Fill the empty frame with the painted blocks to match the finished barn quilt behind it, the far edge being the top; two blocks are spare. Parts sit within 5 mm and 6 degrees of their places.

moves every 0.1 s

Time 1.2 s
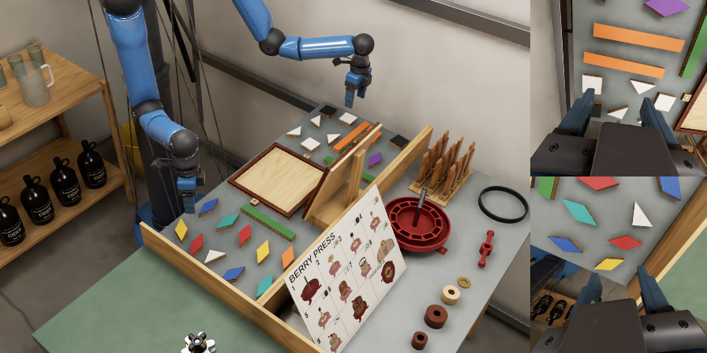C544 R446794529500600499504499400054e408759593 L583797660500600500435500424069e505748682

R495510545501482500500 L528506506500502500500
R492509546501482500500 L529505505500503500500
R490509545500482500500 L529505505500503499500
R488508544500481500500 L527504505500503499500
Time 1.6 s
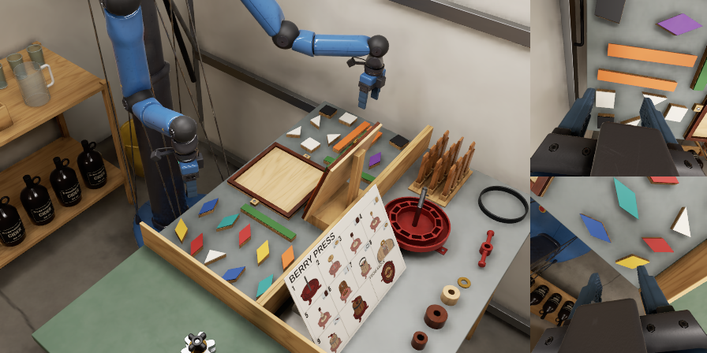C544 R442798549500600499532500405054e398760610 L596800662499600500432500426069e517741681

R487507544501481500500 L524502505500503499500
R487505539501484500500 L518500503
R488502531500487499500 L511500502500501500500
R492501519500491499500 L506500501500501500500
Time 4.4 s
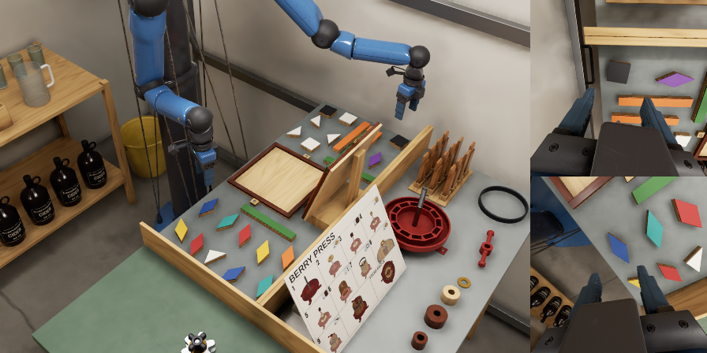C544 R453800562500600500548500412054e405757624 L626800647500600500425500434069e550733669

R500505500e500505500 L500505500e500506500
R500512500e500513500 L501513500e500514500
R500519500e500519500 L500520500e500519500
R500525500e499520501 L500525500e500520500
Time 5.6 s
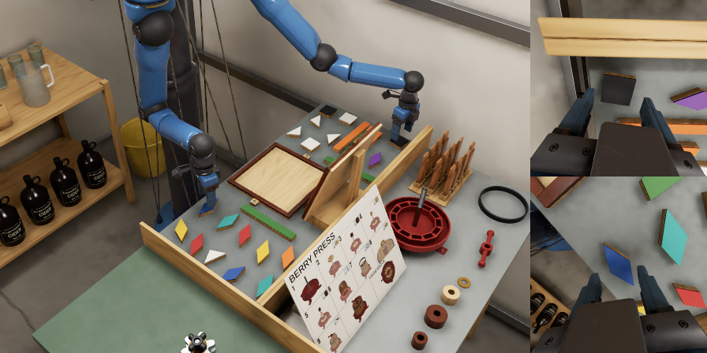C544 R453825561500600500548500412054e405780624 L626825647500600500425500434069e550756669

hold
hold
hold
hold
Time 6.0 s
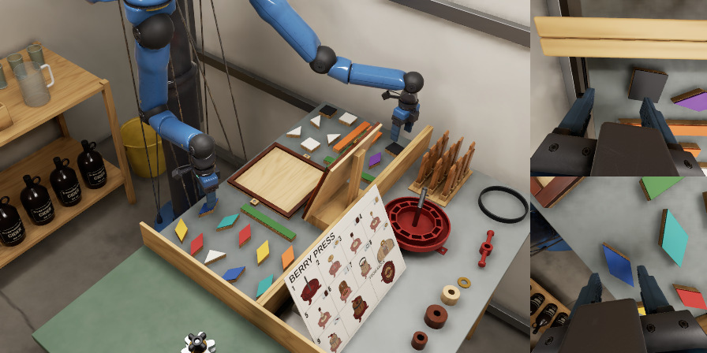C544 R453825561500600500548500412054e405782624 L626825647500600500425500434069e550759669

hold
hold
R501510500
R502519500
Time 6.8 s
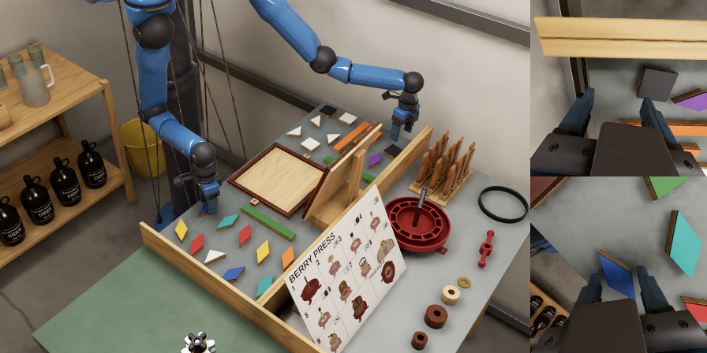C544 R453833561500600500548500412054e405782624 L626825647500600500425500434069e550758669

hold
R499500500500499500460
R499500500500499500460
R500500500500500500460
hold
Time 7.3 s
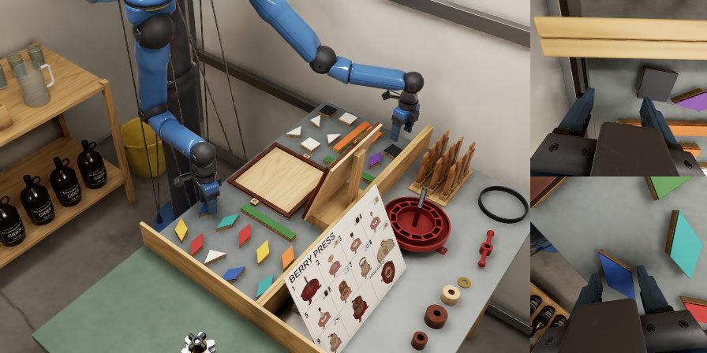C544 R453833561500600500549500413053e405782624 L626825647500600500425500434069e550758669

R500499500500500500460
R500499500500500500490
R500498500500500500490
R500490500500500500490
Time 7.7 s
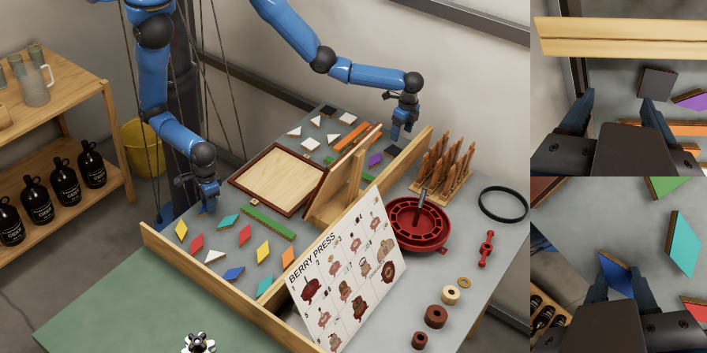C544 R453832561500600500549500413036e405782624 L626825647500600500425500434069e550758669

R501480501499501500500
R510479505500505500500 L499500500
R520482509500509500500 L499499499
R530486513500514500500 L499499497
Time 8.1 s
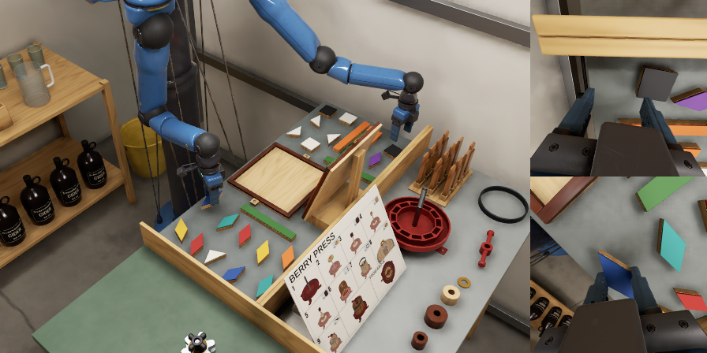C544 R458824563500600499542500409036e405782621 L626825646500600500425500434069e550759669

R537490516501518500500 L499498495
R540494517501519499500 L498498494
R541498518501519499500 L497498493
R541500518500519500500 L497499493
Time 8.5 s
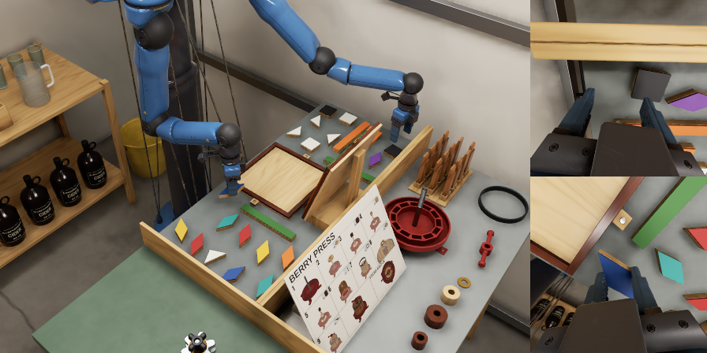C544 R475821571500600500515500401036e409784611 L625824644500600500425500434069e549759668

R540500518500519500500 L497499494
R540500518501518499500 L497499494
R540500518501519499500 L497500493500499500500
R541500518500519499500 L497501493
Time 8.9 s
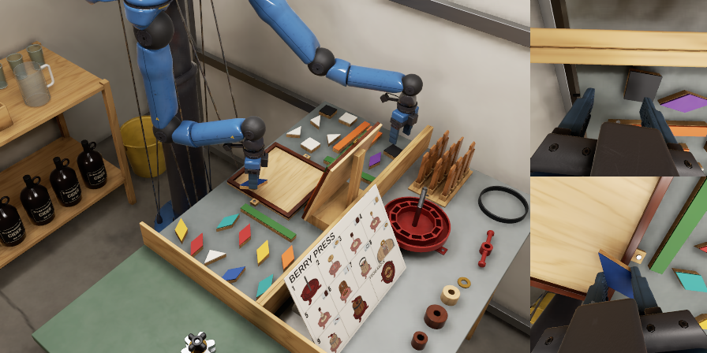C544 R493821579500600500486500401036e421785604 L624824641500600500426500433069e548759667

R541500518500519499500 L497501494
R540500518501519500500 L498501494
R539500517501519500500 L498501494
R540500517500519499500 L498502494
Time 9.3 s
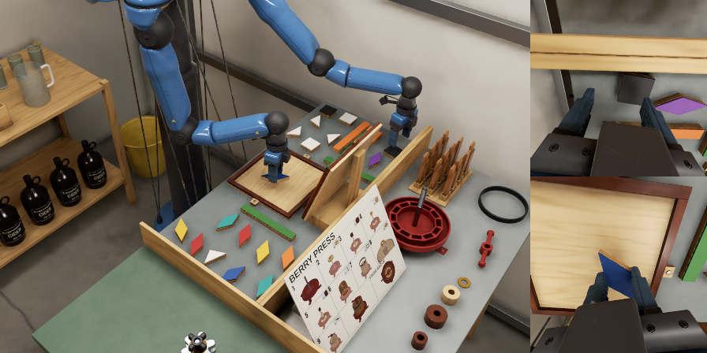C544 R511821587499600500458500409036e435784601 L623825638500600500426500433069e548759666

R539501517500518499500 L498502495
R533503515500515499500 L498501497
R524504511500511500500 L499500498
R513503506500506500500
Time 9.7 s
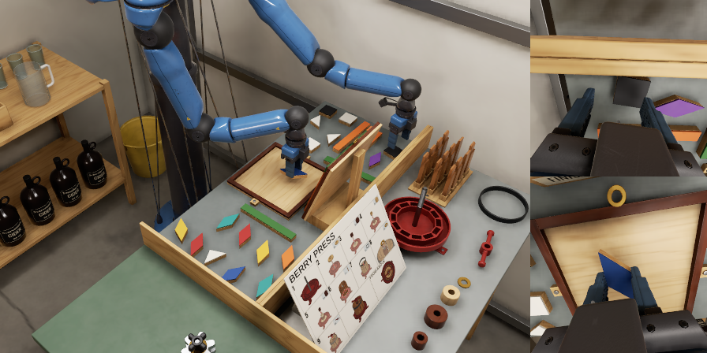C544 R525823593499600499439499421036e448781601 L622826636500600500426500433069e548759665

hold
hold
R499500500501500499500
hold
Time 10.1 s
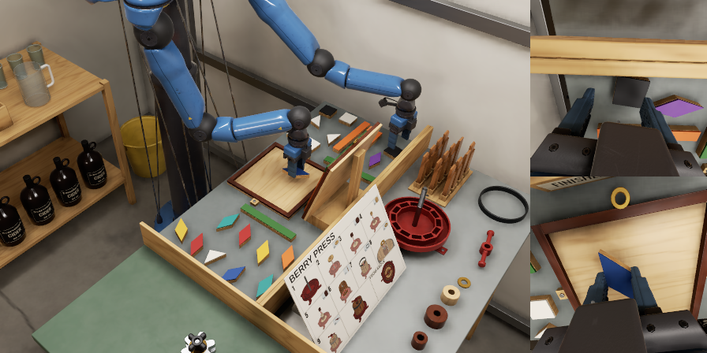C544 R526823593500600500437500422036e449780601 L622825636500600500426500433069e548759665

R500499500500500500500
R500500500 L499501499
R500504500 L493504492
R499508499 L489508487
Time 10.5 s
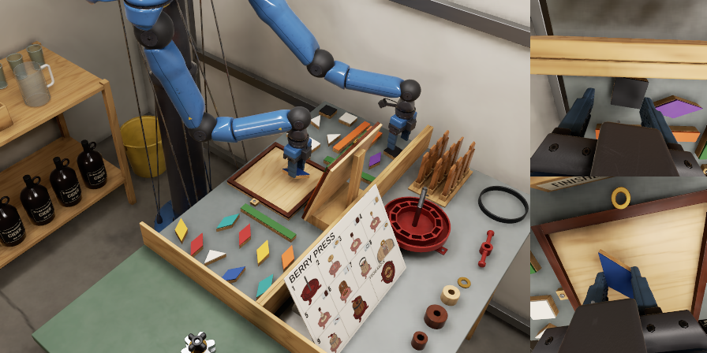C544 R527823593500600500437500422036e448780601 L621826636500600500426500433069e547760664

R499511499 L492509490
R499512500 L496510496
R500512500 L499510500
R500510500 L500510501
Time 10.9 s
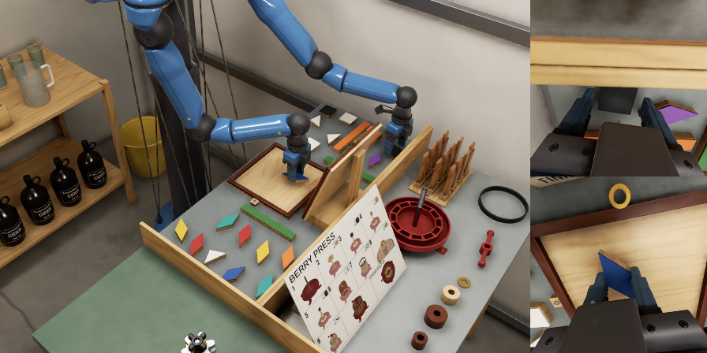C544 R526829593500600500437500422036e448781601 L618831632500600500426500433069e546760663

R500505500 L501506501
L500502500
hold
R500500500500500500510 L499499500500500500460
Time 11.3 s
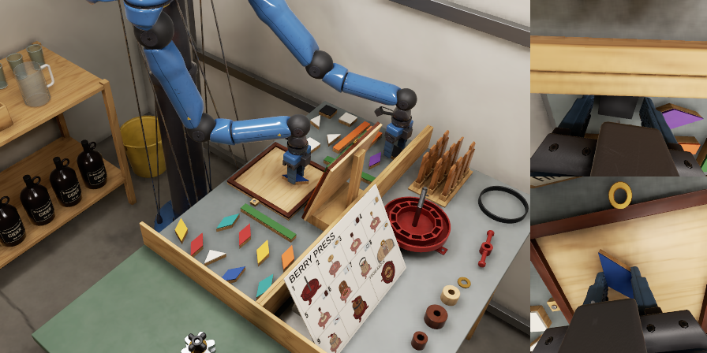C544 R526831593500600500437500422036e447781601 L619833632500600500426500433069e546760663

R500500500500500500509 L499500500500500500460
L500500500500500500460
hold
L500499500500500500460
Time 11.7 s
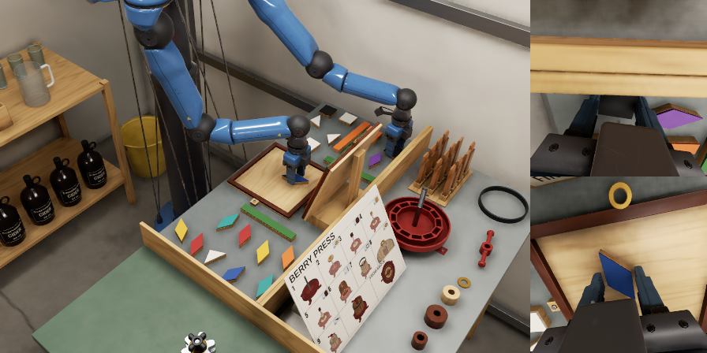C544 R526831593500600500437500422045e447781601 L619833632500600500426500433052e546760663

L499500500500500500490
R500498500 L500498500500500500490
R500491500 L500489500500500500490
R499485500 L500480500
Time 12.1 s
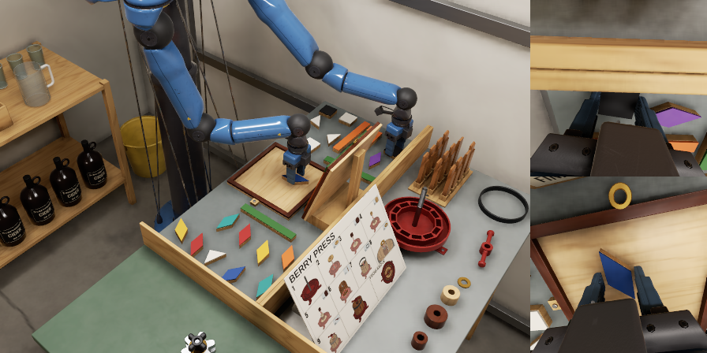C544 R526830593500600500437500422045e448781601 L619832632500600500426500433052e546760663

R498487496500497500500 L495483499500502500500
R496493489500494500508 L491489497500504500500
R492494478500489500500 L483489493500508500500
R488495470500483500500 L475487490500512500500
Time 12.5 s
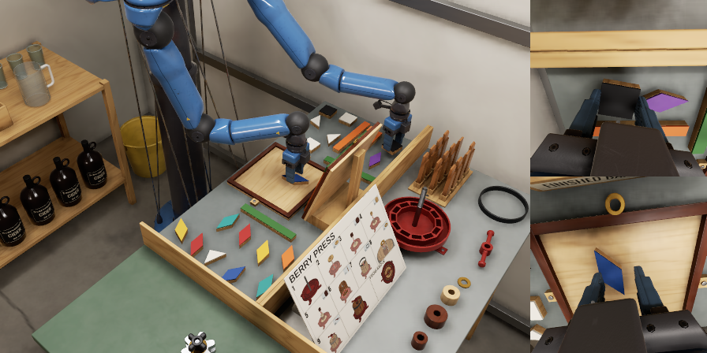C544 R525825588500600500445500416047e447781600 L615824631500600500421500438052e541764664

R487496466500481500500 L469490487500516500500
R487499466499481500500 L465494485500518501500
R488500466499481500500 L464498485500518501500
R488500466500482500500 L464500486500518500500
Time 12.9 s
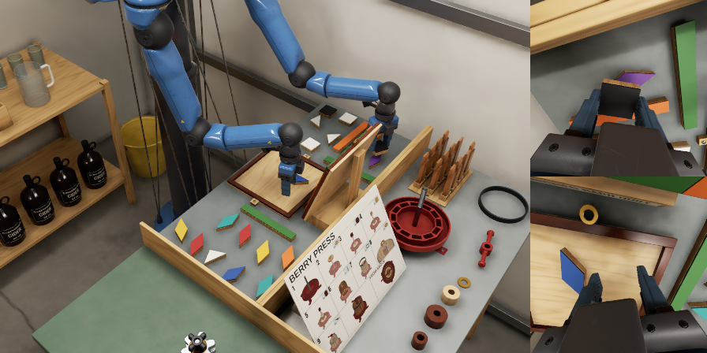C544 R520824575500600500468500405053e444781597 L602821625500600500409500458052e531771664

R488499466500482500500 L464500485500518500500
R488499467499481500500 L464500485500518501500
R488500466499481500500 L464500485500518501500
R488500466499481501500 L464500485500518500500
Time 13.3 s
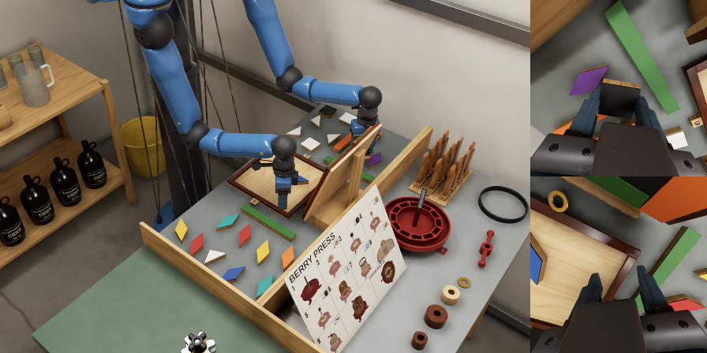C544 R514824558501600500500500400053e443781593 L583821618500600500401500488052e520776664

R488500466499481501500 L464500485500518500500
R488500466500481500500 L464500486500518501500
R488499466500481500500 L464500486500518501500
R488499466499481500500 L464500485500518500500
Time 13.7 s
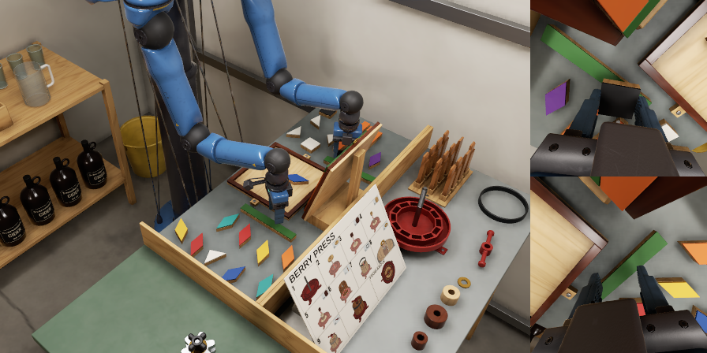C544 R509824544500600500525500403053e444780587 L569821612500600500401500513052e511779666

R487500467499481500500 L464500485500518500500
R487499467500481500500 L464500485500518501500
R488499466500481500500 L464500485500518501500
R488500466499482500500 L465500486499518500500
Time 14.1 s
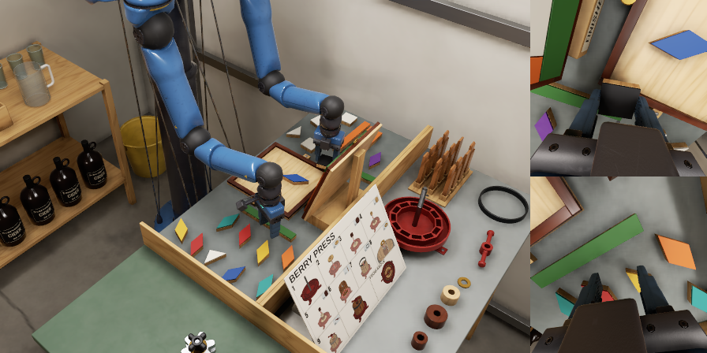C544 R503824529500600500552500415053e445778581 L553821606500600501408500540052e504781666

R488502466499482500500 L468502487499516500500
R488503468500482500500 L473503489500514501500
R491503476500486500500 L481503492500510501500
R495502485499492500500 L488503495500506500500
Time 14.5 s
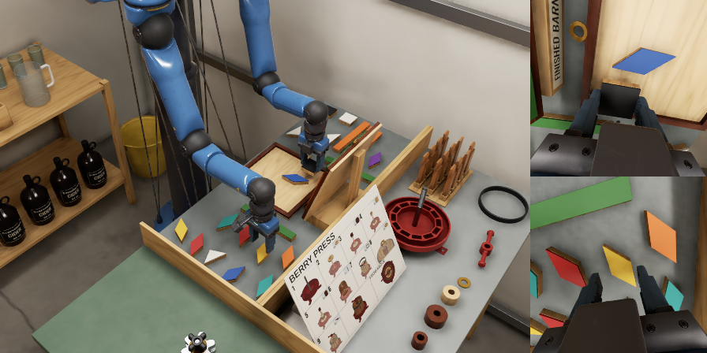C544 R498825514500600501575500434053e446776574 L539822600500600500421500561052e500782667

R498501494499496500500
L499500500
hold
hold
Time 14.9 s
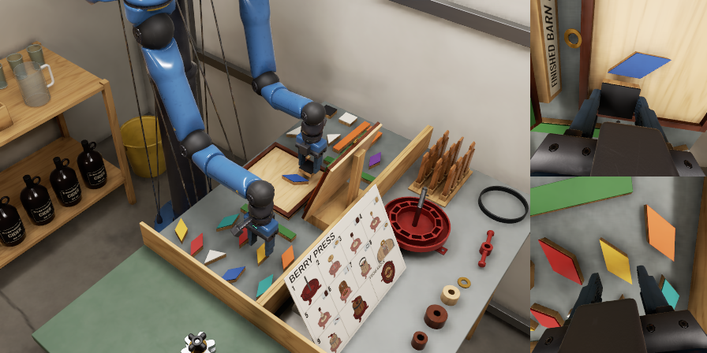C544 R497826512500600500577500436053e446776573 L538823599500600500422500563052e500782667

R500504500 L498505499
R500508500 L496510499
R500509501 L497512499501500499500
R500509501 L499512499
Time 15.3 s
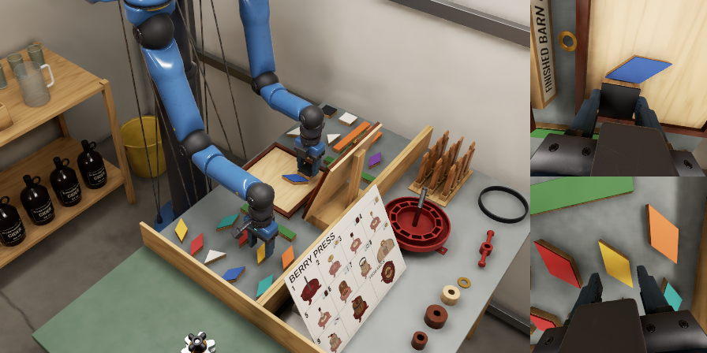C544 R497828512500600500577500436053e446776573 L537827599501600501422500563052e499782668

R500510500 L499511500500500500500
R500510500 L499509500
R500506500 L500505500
hold
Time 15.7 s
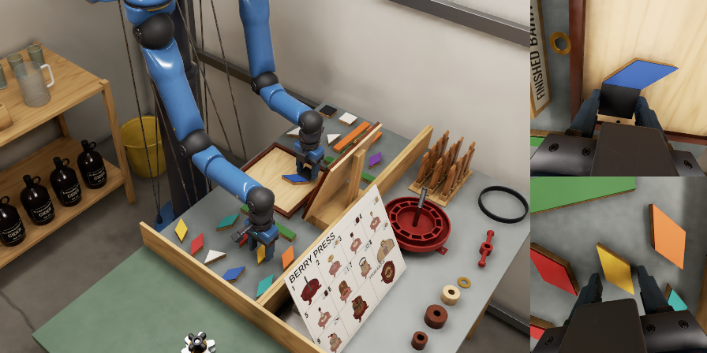C544 R497832512500600500577500436053e446776574 L537830599500600501422500563052e499782668

hold
R500500500500500500460 L500501500500500500510
R500500500500500500460 L500501500500500500509
R500499500500500500460
hold
R500500500
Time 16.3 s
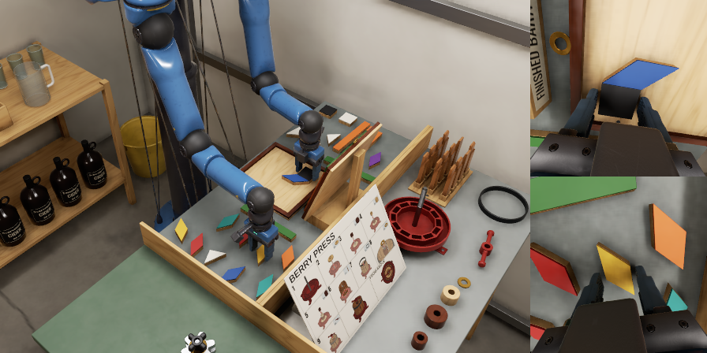C544 R497832512500600500577500436042e446776574 L537831599500600501422500563061e499782668

R500500500500500500460
R500500500500500500490 L500499500
R500500500500500500490
R500498500500500500490 L500498500
R500489500 L500491500
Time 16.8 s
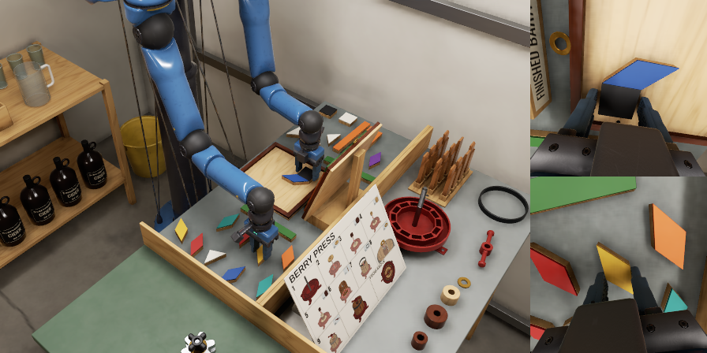C544 R497832512500600500577500436036e446776574 L537831599500600501422500563061e499782668

R500480503 L500485501
R504478514500496500500 L502487505
R508481527500491500500 L505492511500500500487
R512486539500488501500 L510495523
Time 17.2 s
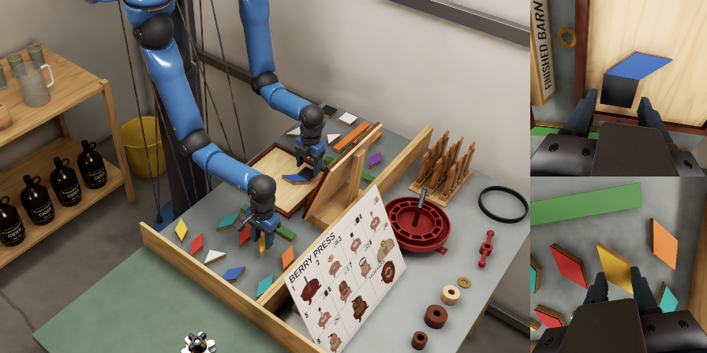C544 R499823518501600499581499442036e445777577 L538825601500600501422500563061e499782669

R515491547500485501500 L515495533500501500500
R516496551501484500500 L520497542500502500500
R516499551501484500500 L522499546500502500500
R516500550501484500500 L522500548
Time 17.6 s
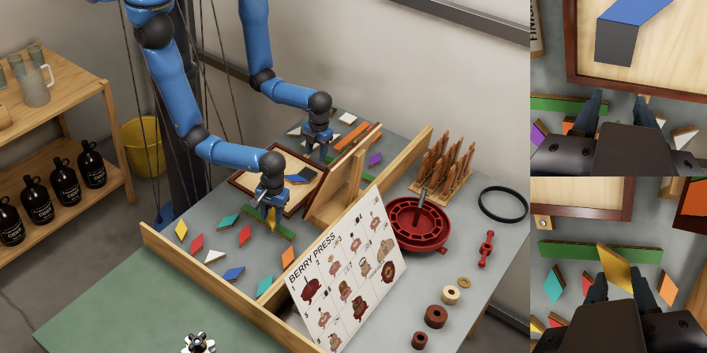C544 R506821540500600499593500462036e444780587 L546824618500600500424500565048e496784678

R516500550501484500500 L522500549500502500500
R516501550500484500500 L523500549
R517500551500483499500 L523500548501501500500
R516500551501483499500 L520501543501502500500
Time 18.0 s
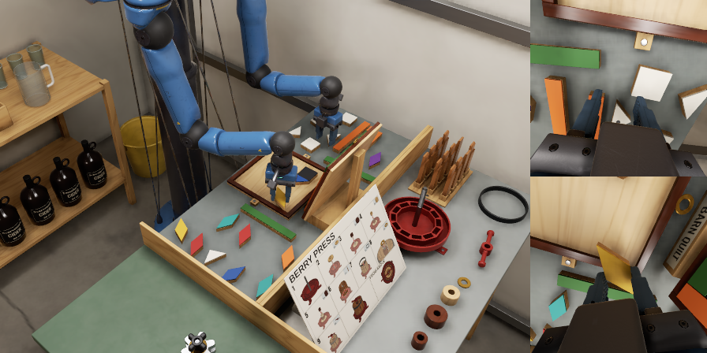C544 R512821560500600499599500484036e442782594 L555824637500600500425500566048e493785684

R516501549501484500500 L517503537
R514504543501486500500 L512503526
R512505535501489500500 L507503515
R507504520500494500500 L503502506
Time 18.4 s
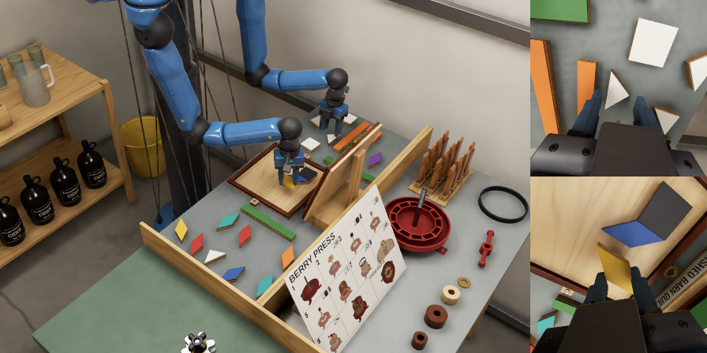C544 R520823582500600500600500509036e444782599 L562825652500600500426500567048e492785686

hold
L500500500
hold
hold
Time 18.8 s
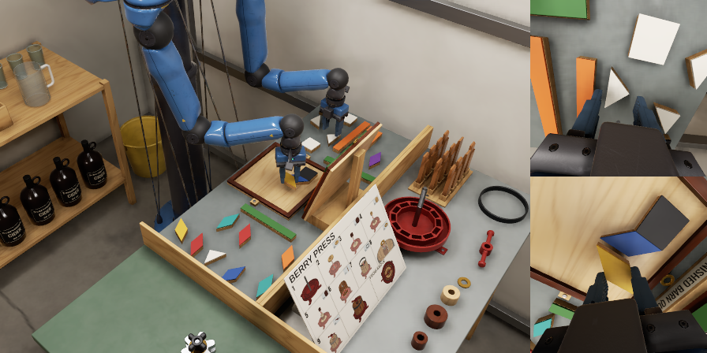C544 R520823583500600500599500510036e444782599 L562826652500600500426500567048e492785686

hold
R500503500 L500504500
R500507500501499500500 L500508500
R500510500 L500509500500501500500
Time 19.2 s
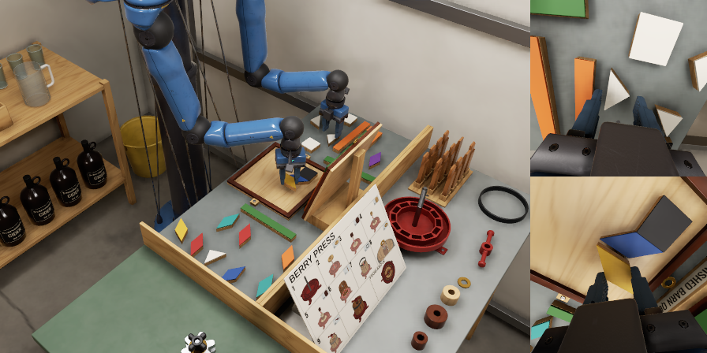C544 R520825583500600500599500511036e444782599 L562828652500600500426500567048e492785686

R500511500 L500509500
R500511500 L500510500
R500510501 L499510500
R500506501 L499506500
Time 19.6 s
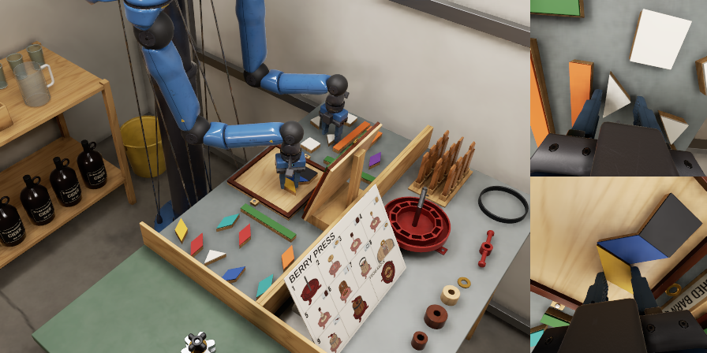C544 R520830583500600500599500511036e443782599 L562832652500600500427500568048e491785686

hold
L500500500
R500500500500500499510 L500500500499500500460
R500500500500500500509 L500500500499500500460
L500499500500500500460
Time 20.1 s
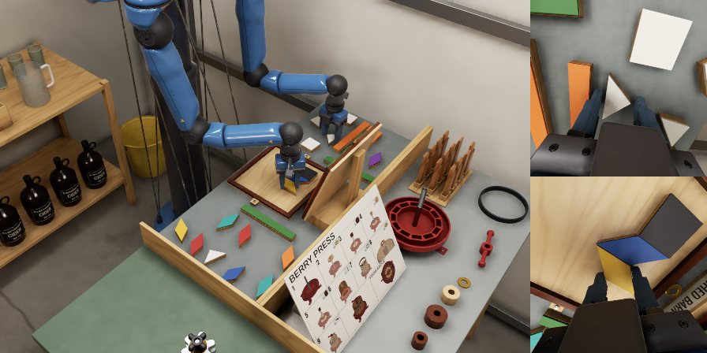C544 R520830583500600500599500511045e443782600 L562832652500600500427500568048e491785687

hold
L500500500500500500460
L500500500
R500498500 L500498500
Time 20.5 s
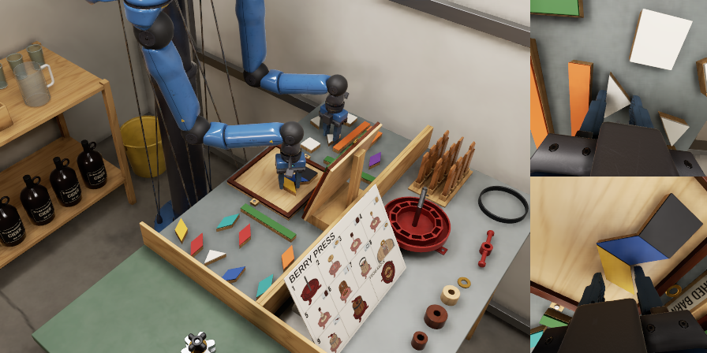C544 R520830583500600500599500511045e443782600 L562832652500600500427500568036e491785687

R500491500 L500489500
R499485499 L499480498
R494487496500502500500 L494478488
R487493490500504500508 L487480475500499500500
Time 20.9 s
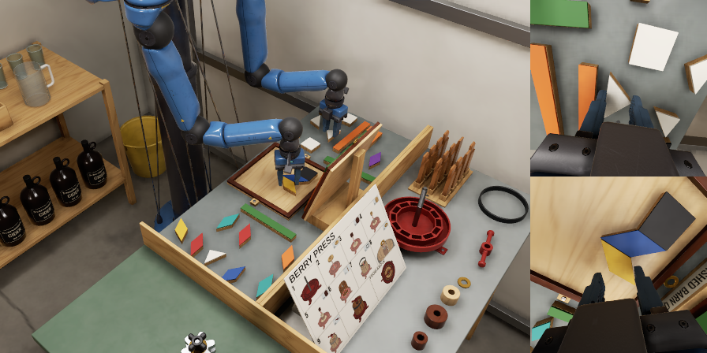C544 R519825582500600500600500509045e443782599 L560824649500600500426500568036e492785686

R475496481500508500500 L482486463
R465496473500511500500 L478491455500499500500
R460498469500512500500 L476496452500498500500
R460500469500512500500 L476499452
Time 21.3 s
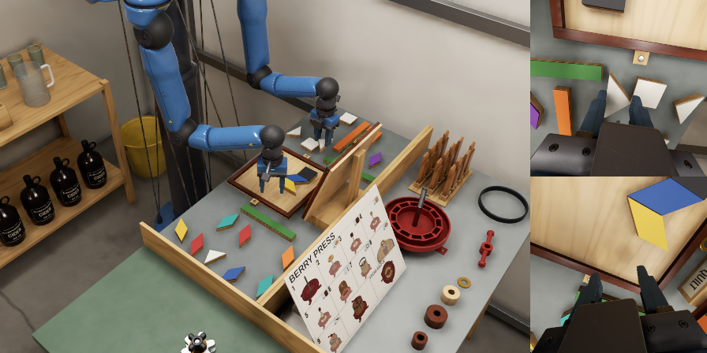C544 R503824570501600501600499492053e433784599 L550821629501600501425500566036e494785682

R460500469499513500500 L477500452499499501500
R460500469499513501500 L477500452499499501500
R461500470500512501500 L477500452
R461500469500512500500 L477500452500498500500
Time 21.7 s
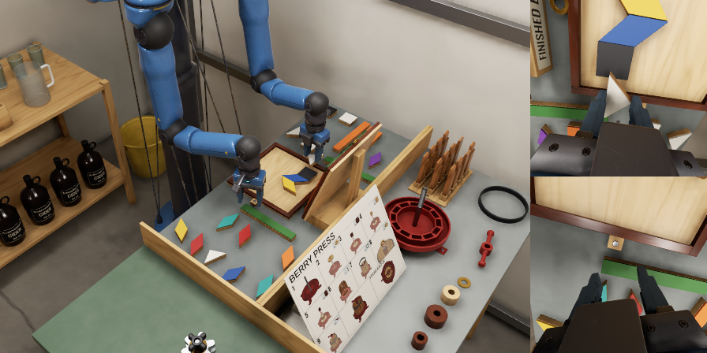C544 R488824558501600501597500476053e424785602 L541821610500600500424500565036e498783674

R460501469499513500500 L477500452
R461503471499512501500 L477501452
R472504478500509501500 L480503458499499501500
R483504487500505501500 L484505466
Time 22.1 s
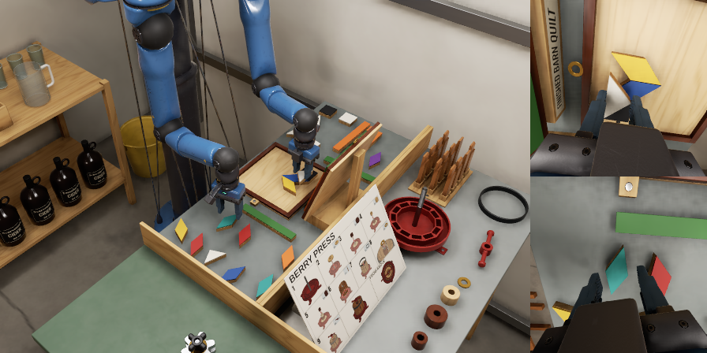C544 R471825546501600501591500458053e420785604 L531822588500600501423499563036e500780661

R492502494 L491504481499499500500
R498500499499501501500
L500500501
hold
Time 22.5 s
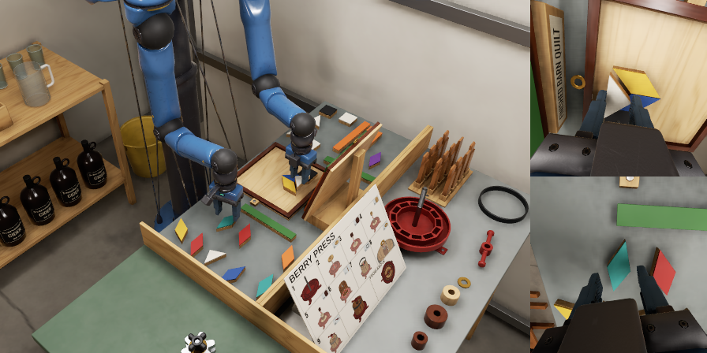C544 R470825545500600500590500457053e420785604 L529823585500600500422500563036e500779658

hold
R500500499
hold
R500500499
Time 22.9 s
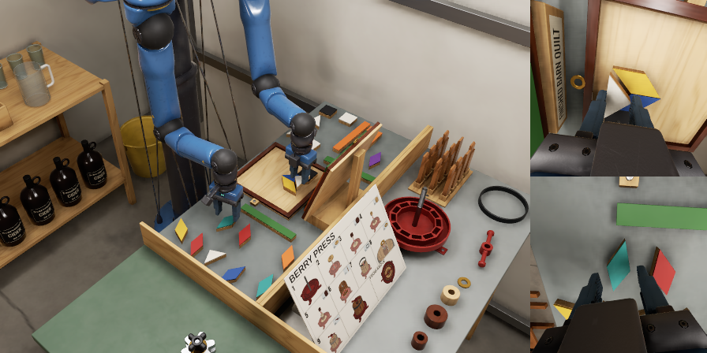C544 R470826545500600500590500457053e420785604 L529823585500600500422500563036e500779658

hold
hold
R500504500 L500504500
R500508500500500499500 L500508499
R500510500 L500511500
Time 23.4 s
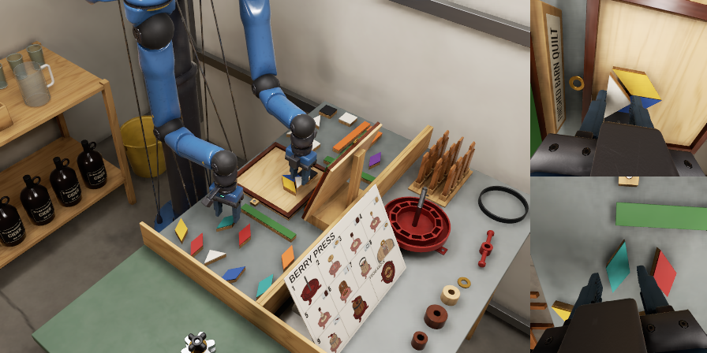C544 R470827545500600500590500457053e420785605 L529825585500600500422500563036e500779658

R500510500 L499512501
R500510501 L498510502
R500510501 L498506501
R500506500
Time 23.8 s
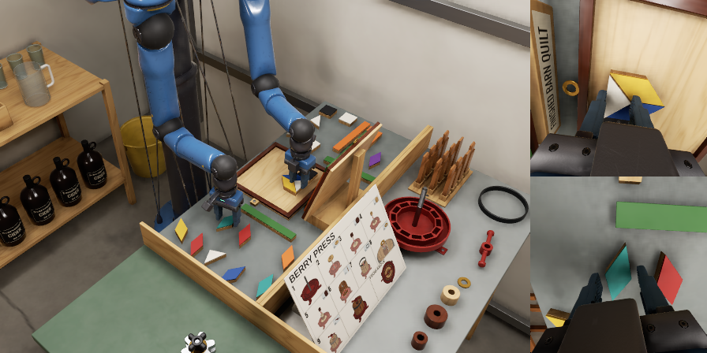C544 R470832545501600500590500457053e419785605 L528829585500600500422500563036e499780659

R500502500
L500500500
R500500500500500500460 L500500500500500500510
R500499500500500500460 L500500500500500500509
R500499500500500500460
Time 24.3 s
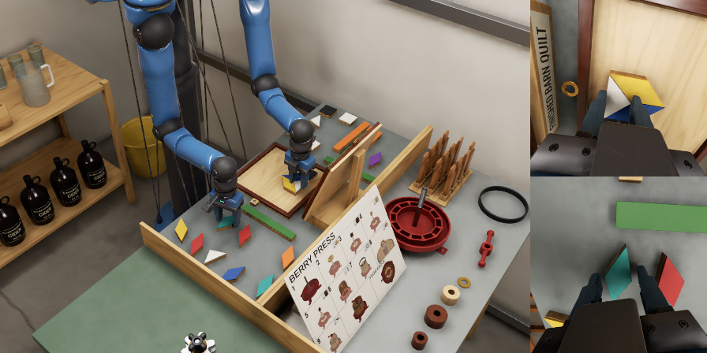C544 R470833545501600500590499457053e419785605 L528829585500600500422500563036e499780659

hold
hold
R500500500500500500460
R500500500500500500490
